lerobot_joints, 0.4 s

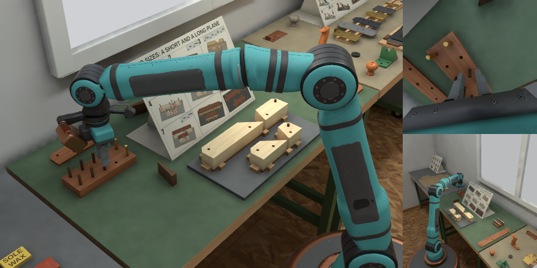R joints -5 15 86 0 79 -35, 804 62 918, 0 0 -100, -65 76 0, 26. Base. Camera 340 978 1730, 17 -79 -60, -98 -20 -1
{"j1.pos": -4.7, "j2.pos": 14.7, "j3.pos": 86.0, "j4.pos": 0.0, "j5.pos": 79.0, "j6.pos": -35.4, "grip.pos": 23, "forward.pos": 0.0, "left.pos": 0.0, "turn_left.pos": 0.0}

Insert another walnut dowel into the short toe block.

{"j1.pos": -4.8, "j2.pos": 14.7, "j3.pos": 86.0, "j4.pos": 0.0, "j5.pos": 79.1, "j6.pos": -35.4, "grip.pos": 0, "forward.pos": -0.1, "left.pos": 0.0, "turn_left.pos": 0.0}
